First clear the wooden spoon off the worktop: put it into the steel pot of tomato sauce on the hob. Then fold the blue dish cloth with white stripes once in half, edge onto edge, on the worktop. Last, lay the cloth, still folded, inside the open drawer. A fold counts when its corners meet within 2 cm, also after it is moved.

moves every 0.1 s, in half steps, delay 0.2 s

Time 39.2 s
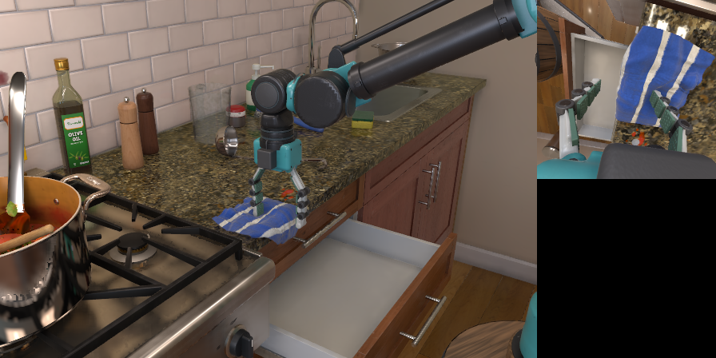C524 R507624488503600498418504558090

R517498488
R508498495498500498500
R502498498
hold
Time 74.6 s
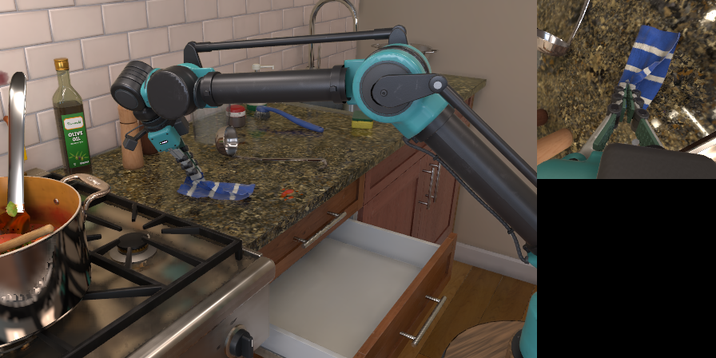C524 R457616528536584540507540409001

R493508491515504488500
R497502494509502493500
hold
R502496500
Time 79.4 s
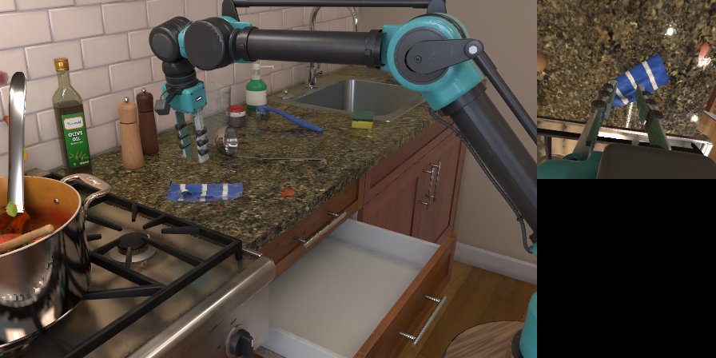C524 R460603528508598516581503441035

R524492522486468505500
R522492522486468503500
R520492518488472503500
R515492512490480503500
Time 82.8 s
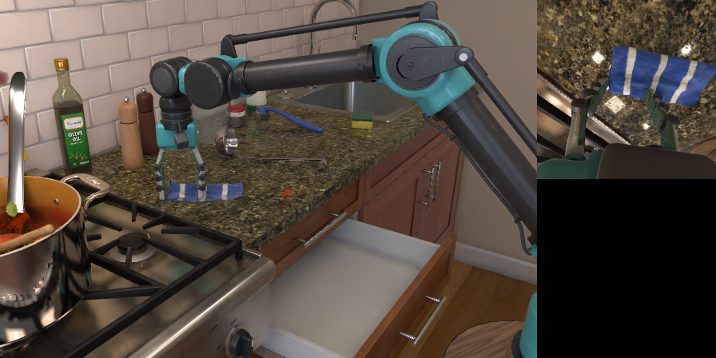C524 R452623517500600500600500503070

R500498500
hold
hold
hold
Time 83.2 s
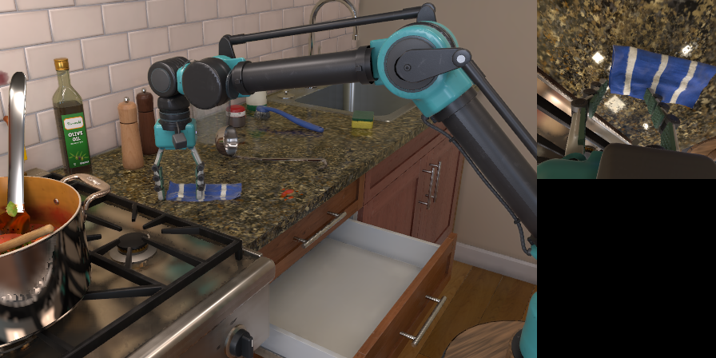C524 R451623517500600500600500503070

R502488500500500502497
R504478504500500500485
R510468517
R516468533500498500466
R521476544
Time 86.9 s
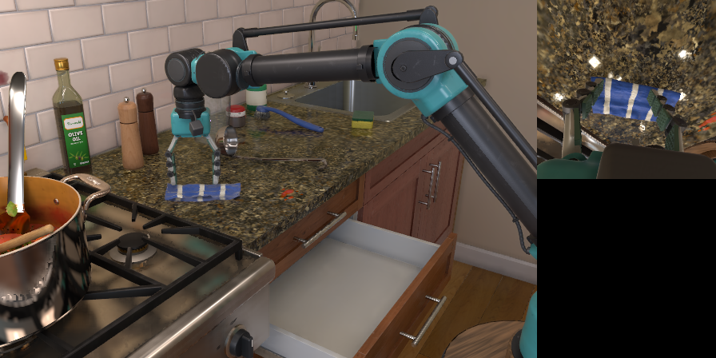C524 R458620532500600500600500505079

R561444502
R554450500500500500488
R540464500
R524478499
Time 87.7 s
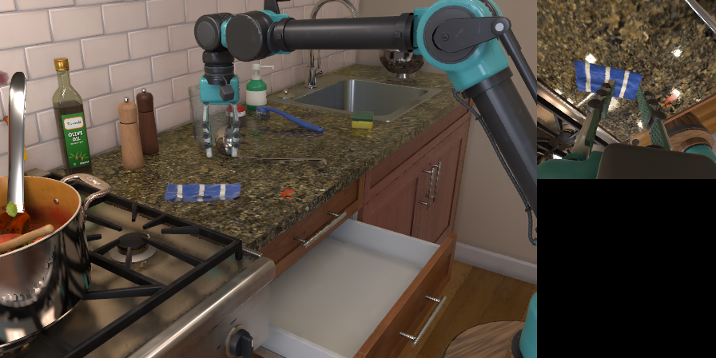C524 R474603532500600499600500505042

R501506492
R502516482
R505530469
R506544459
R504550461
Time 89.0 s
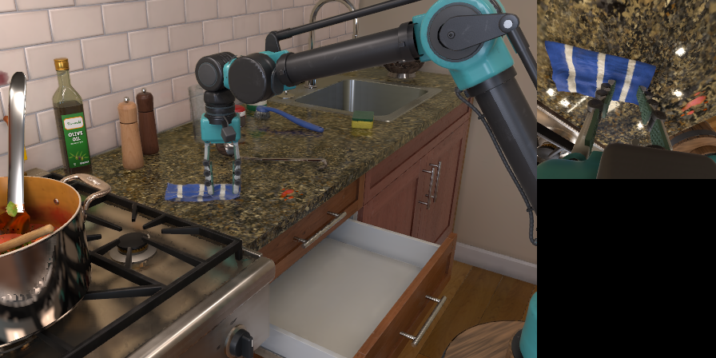C524 R475622523500600500600500506042

R502500500500500500486
hold
R502500502500500500490
R502500500500500502490
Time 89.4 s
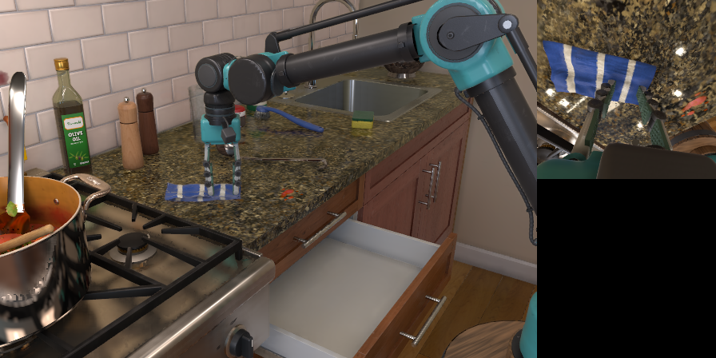C524 R475622523500600500600500506042

R502500500500500502490
R500500500500500500490
R500500502500500500490
R500500500500500500490
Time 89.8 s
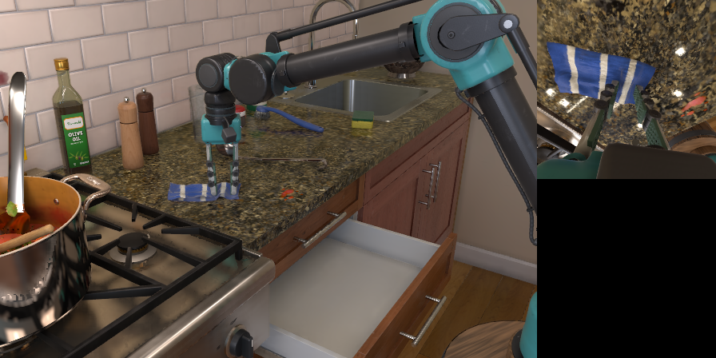C524 R475622523500600500600500506030

R502500498500500502490
R500500498500500502490
R500500502500500500490
R502500500500500500490
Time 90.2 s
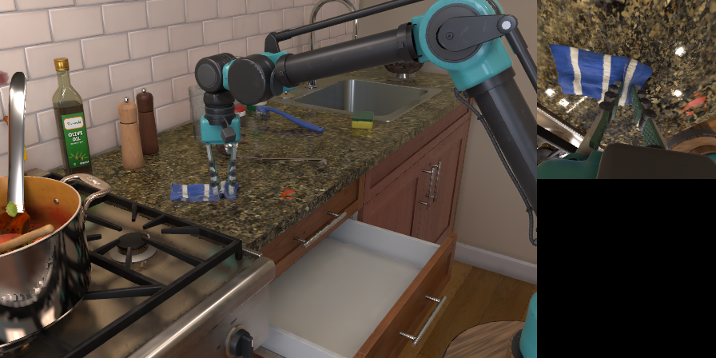C524 R475622523501600499600499506020

R502502498500500502490
R502500498500500502493
R500500498500500500495
R500500498500500500494
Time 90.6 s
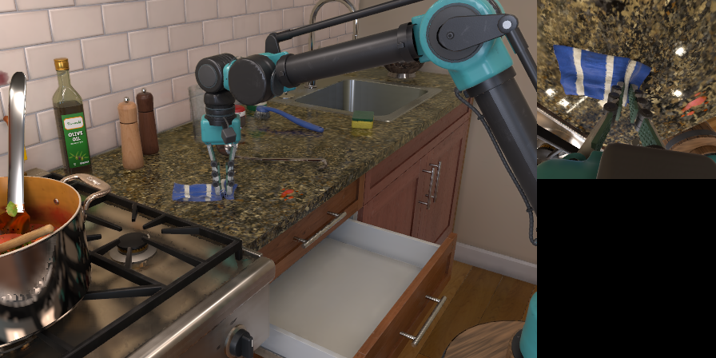C524 R475623523500600500600500506010

R502500500500500500494
R502500500500500500494
hold
hold
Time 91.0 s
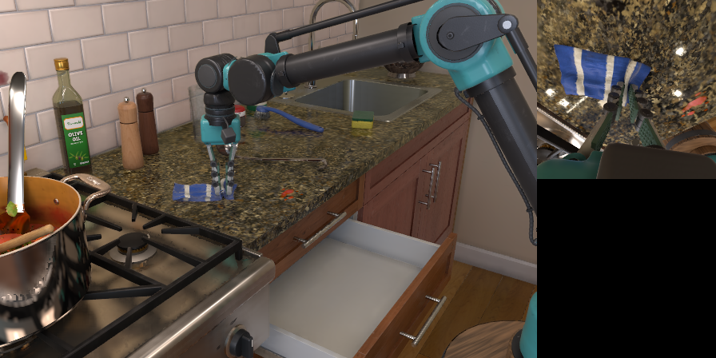C524 R475623523501600500600499506008

hold
R498486498
R496472498500500502490
R494450499
R494432499500498500500
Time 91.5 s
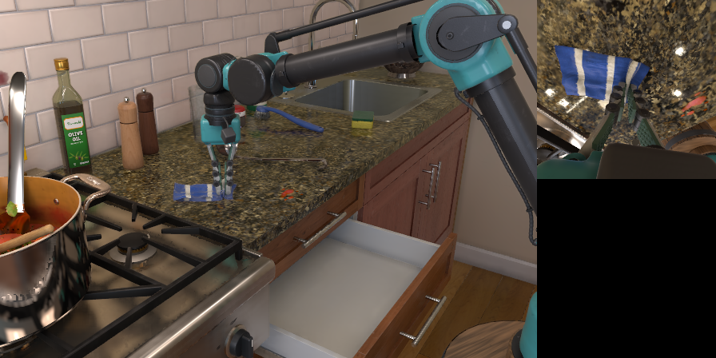C524 R475622523501600500600499506005

R498420498500494500500
R504414500500490500500
R518410500500484502500
R530412499500478502500
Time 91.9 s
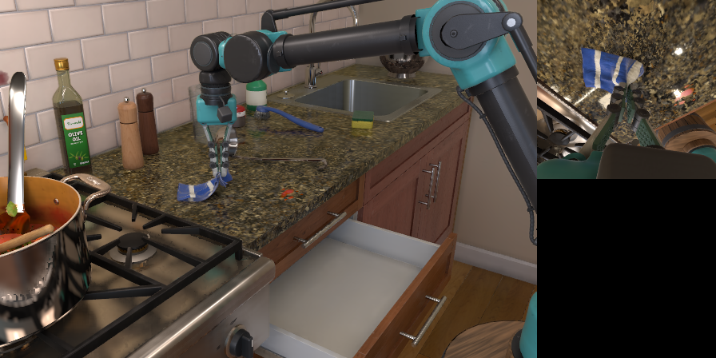C524 R473609522501600499600499508003

R552426495500474502500
R570446493500472500500
R589468489500472500500
R603486483500472500500
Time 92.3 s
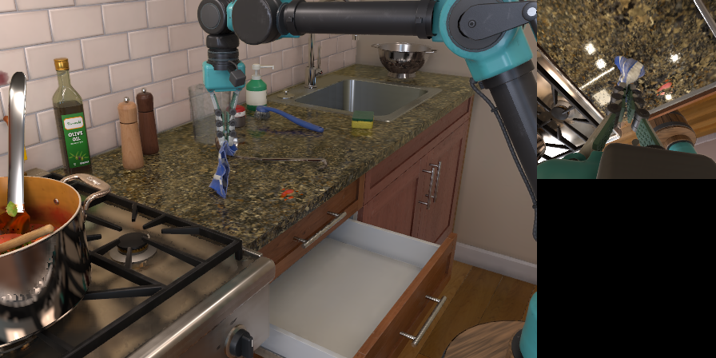C524 R479592522500600499597500523003

R609494481500470502500
R611496480498470502500
R611496480498472500500
R609496482498472500500
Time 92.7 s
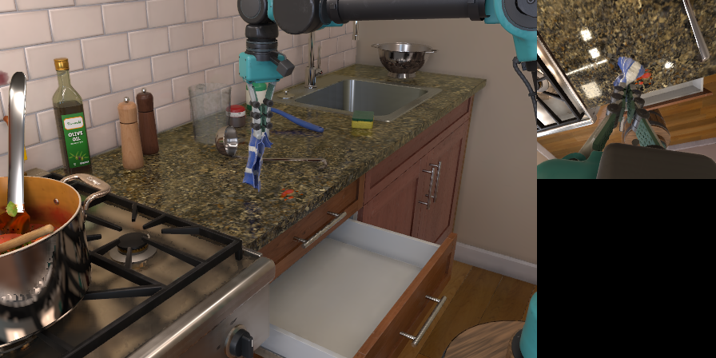C524 R499588519498600499590502543003

R609496481498470500500
R609496481500470500500
R609496481500472500500
R607496483498472500500
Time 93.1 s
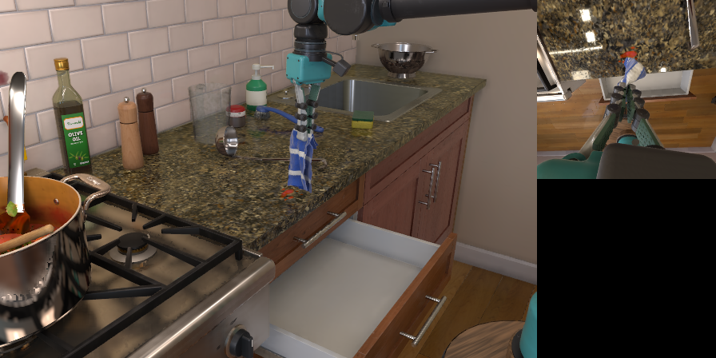C524 R520588515497600498580504559003

R599496484498474498500
R587498485500478498500
R563498487500484500500
R539496492500490500500
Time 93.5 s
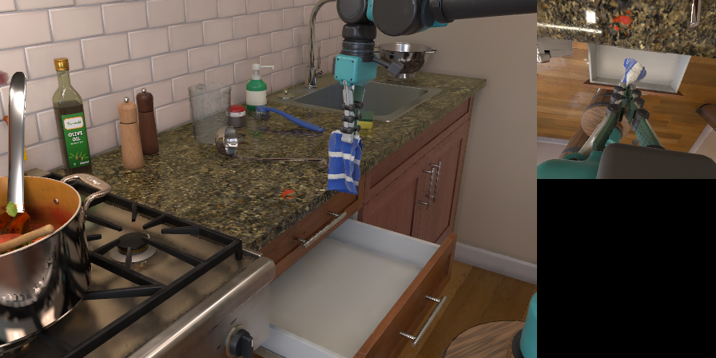C524 R545588511497600496564505576003

R518496496500494498500
hold
hold
hold
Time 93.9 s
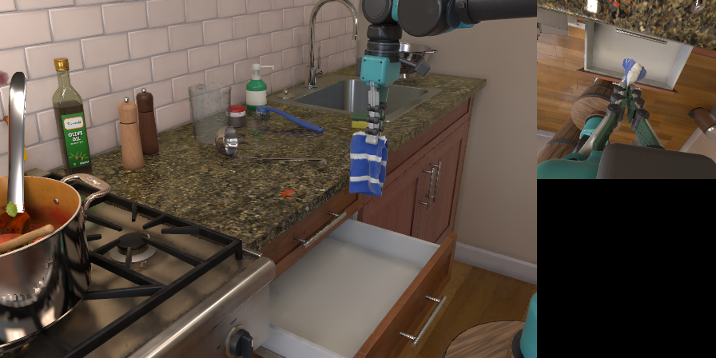C524 R555588509497600496558506581003

hold
hold
R498500498
hold
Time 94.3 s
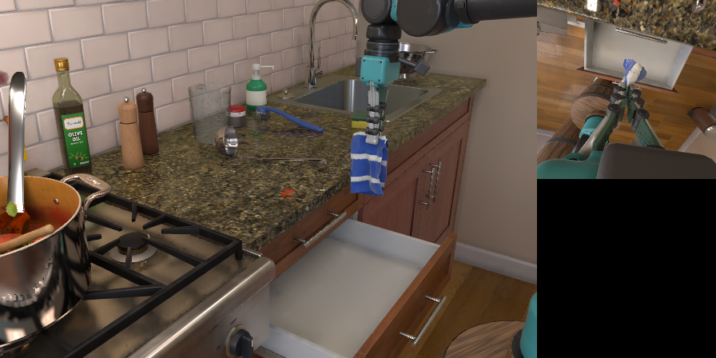C524 R555588509497600495557505582003

hold
hold
hold
hold
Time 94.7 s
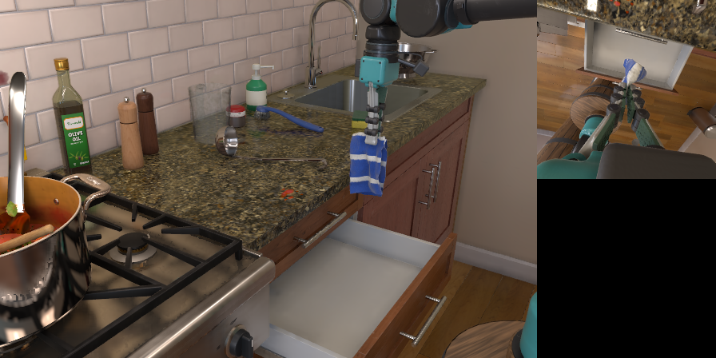C524 R554588509497600495557505582003

R502508500
R502524502
R504550504498500502500
R505572506496500504500
R507590505494500505500
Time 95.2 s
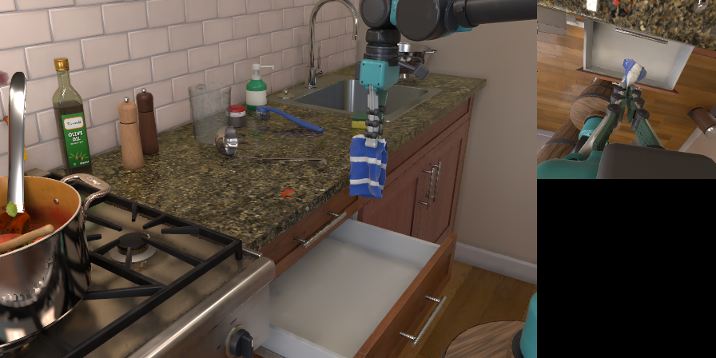C524 R554591509497600495557505582003

R507598507494500503500
R507602507494500503500
R507602507496500502500
R507600507496500502500
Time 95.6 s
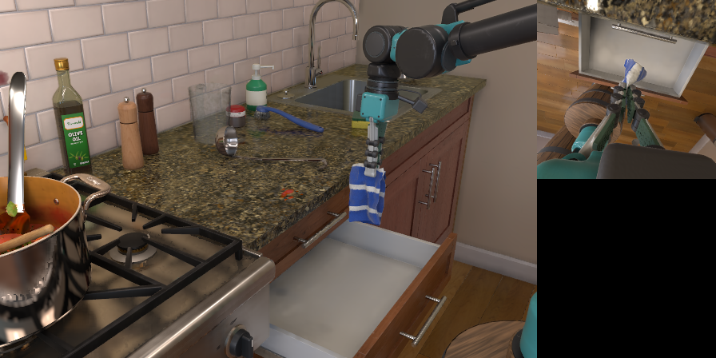C524 R556610511494600492557510581003

R505598506496500502500
R504596504496500502500
R505594506496500502500
R507590507494500503500
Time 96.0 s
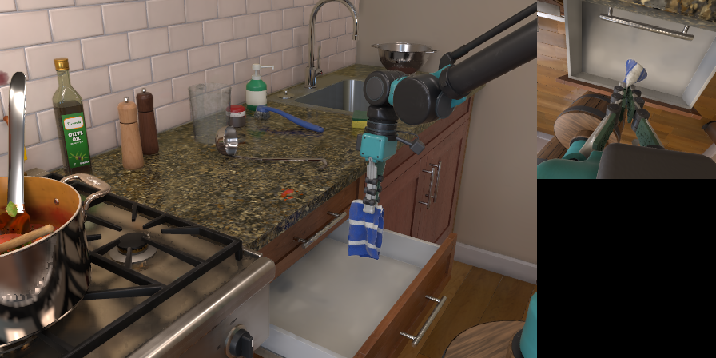C524 R557632512492599489557514581003

R509586511494500505500
R516580522491500507500
R524572536487500507500
R531562545487500507500
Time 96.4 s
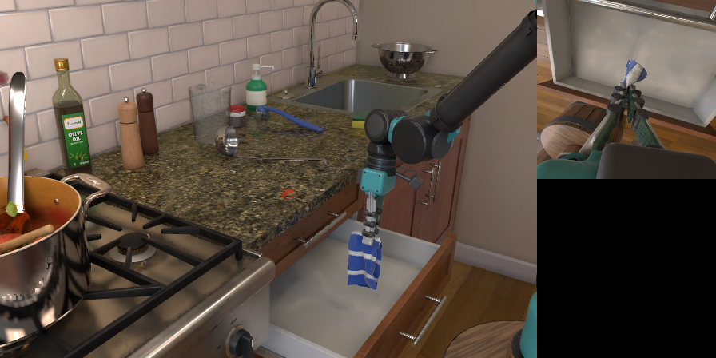C524 R558653514489598485557518580003

R535556549491498507500
R540550554494498503500
R540546558500500498500
R542544558
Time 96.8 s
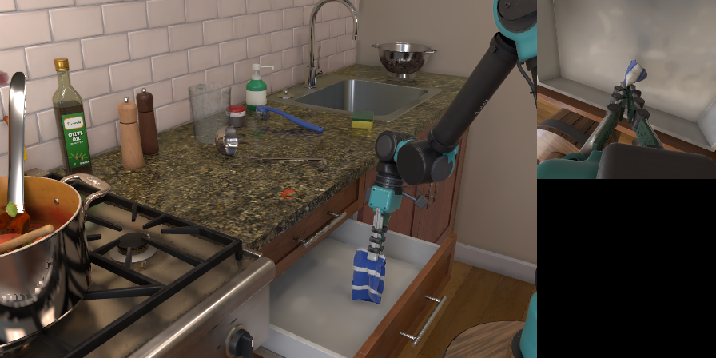C524 R564667523483596476555529578003

R540542558506500495500
R538540556509500493500
R538538552515500490500
R535536549519500488500
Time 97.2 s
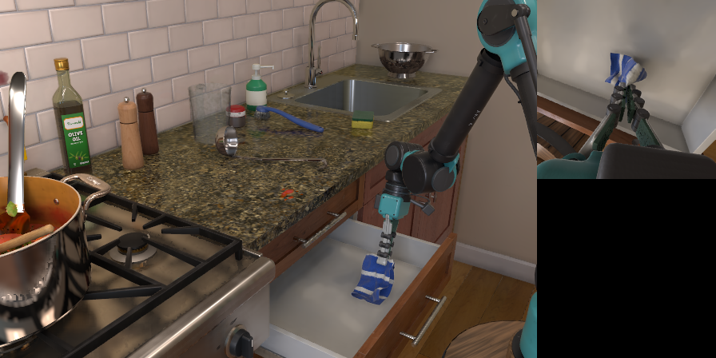C524 R573678536484596477555528578003

R531534543521500486500
R519534530521500486500
R510536515519500486500
R502530504515500488500
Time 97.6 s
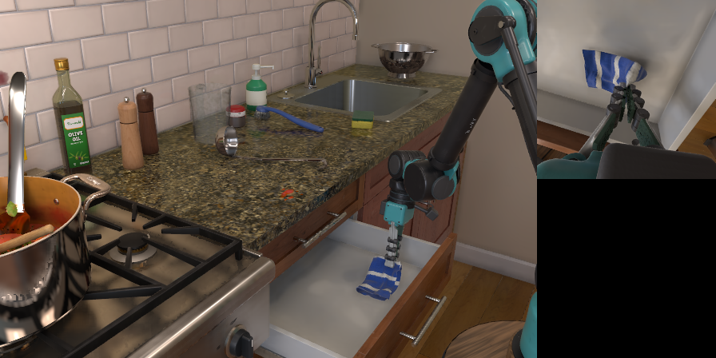C524 R581686546492599488557514581003

R500522498511500493500
R498510496
hold
hold
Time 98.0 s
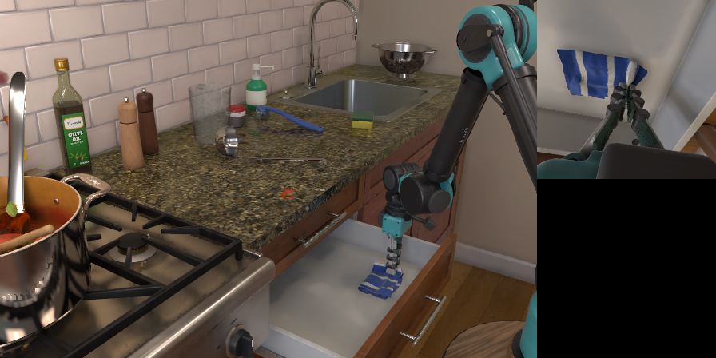C524 R582694548500600499558501582003

R500500498500500500513
R498502498500500500530
R500502498
R502500498500500500540
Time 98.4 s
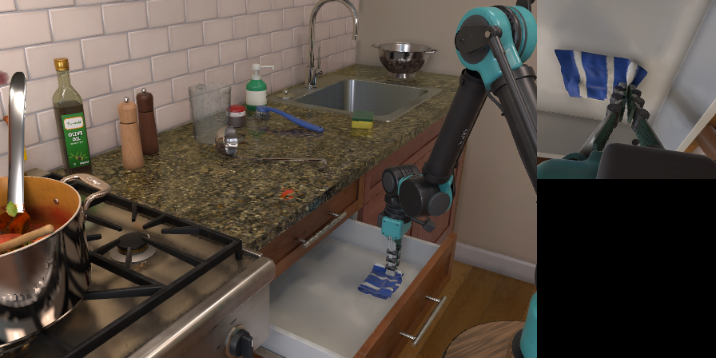C524 R582694548500600500558500582003

R500500500
R498500500
hold
R502500498
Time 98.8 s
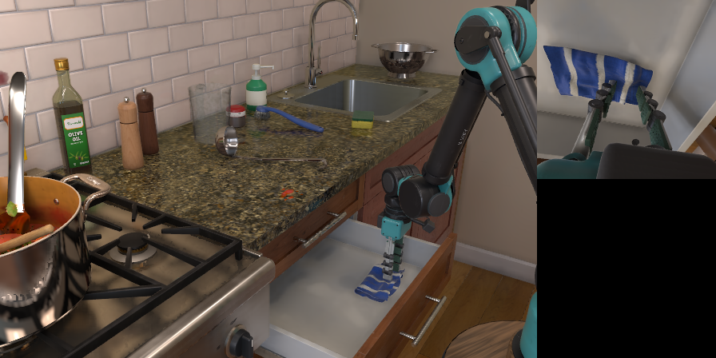C524 R582694548500600500558500582045

hold
R500498498
hold
R500494498
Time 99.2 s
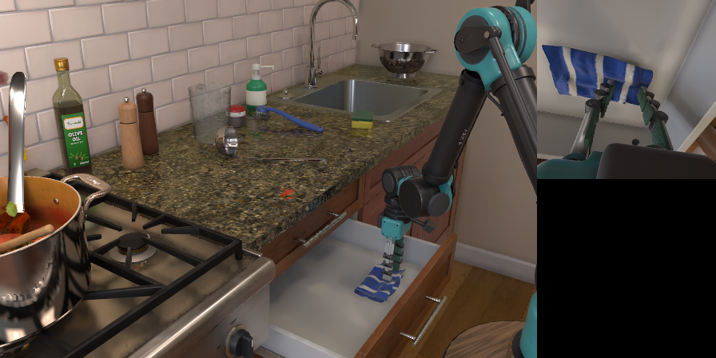C524 R582694548500600500558500582046

R502486498
R502476498500500500503
R500454498
R496436496502500500516
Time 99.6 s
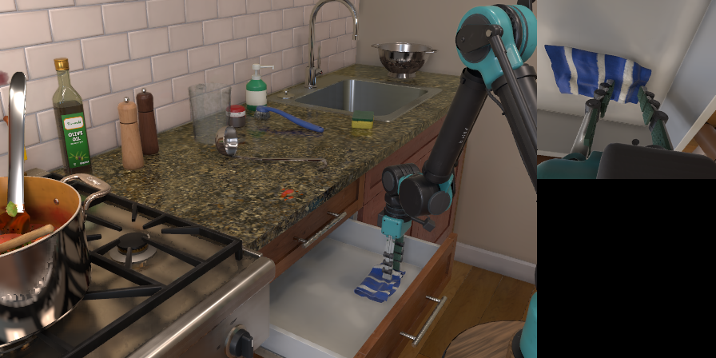C524 R582693548500600500558500582046

R491422489
R484416484500500500540
R477412476500500500537
R471414471500500500540
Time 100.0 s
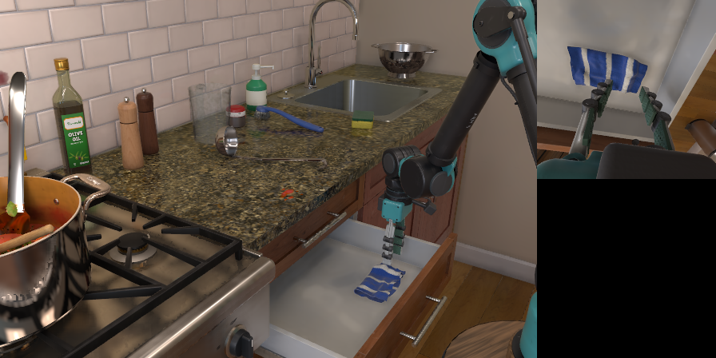C524 R581679547500600500558500582058

R471422469500500500532
R473436473500500502525
R482454482
R489470489
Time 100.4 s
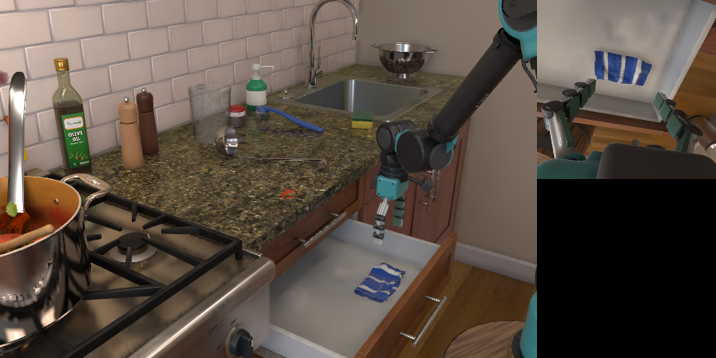C524 R575662541501600499558500582111

R493486493
R498494496
hold
hold
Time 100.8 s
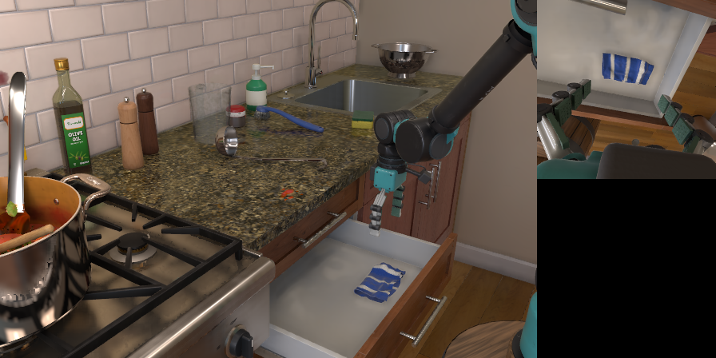C524 R573657539500600500558500582116

R506506497500500502491
R512516499498500504469
R522532500497500508500
R528544499493500513460
R532550499494500515460
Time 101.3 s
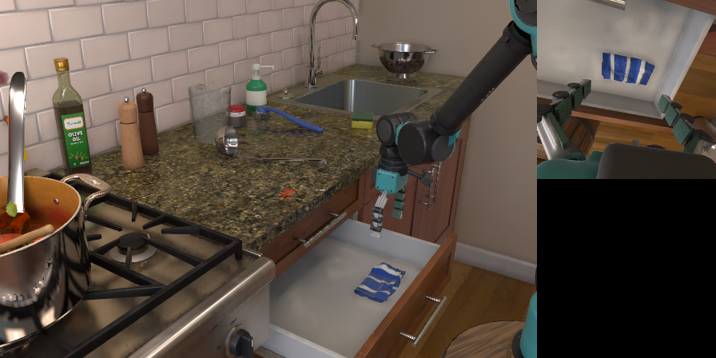C524 R574659539498600499558502582116

R534550498493500513460
R534552496493500513460
R532552499494500515460
R532550499493500513460
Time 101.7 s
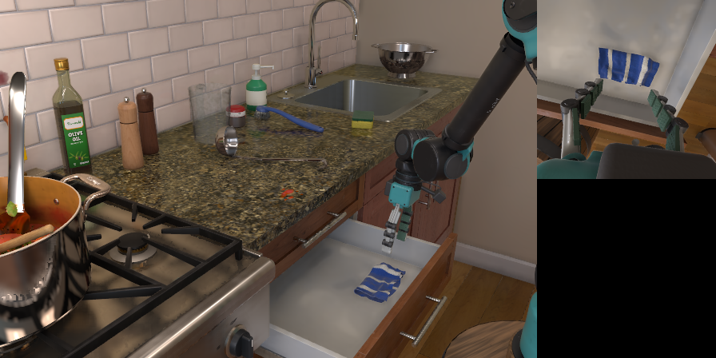C524 R580668539489599495557510581084

R530546499493498513460
R524536497495498509500
R516522498497500506500
R508508497
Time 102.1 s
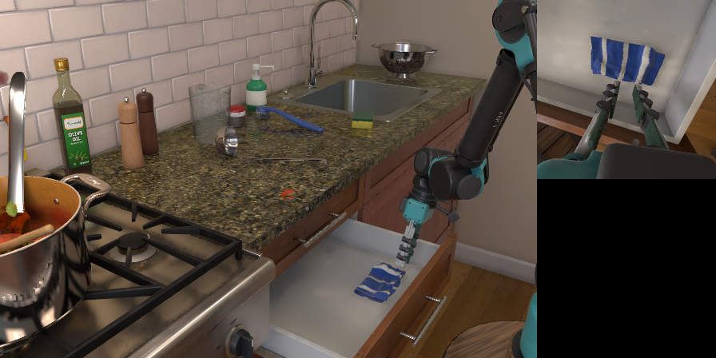C524 R587681539478597490555521581019

hold
hold
hold
R491498507503500492508
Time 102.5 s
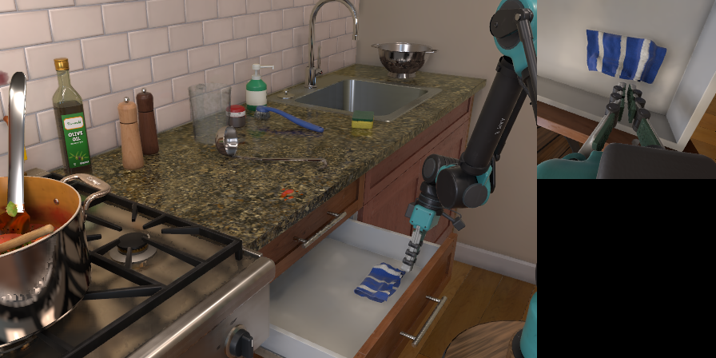C524 R590685539475596489554524581005

R482498516506500485519
R474498523508500481500
R471498527512500477530
R469500529514500476500
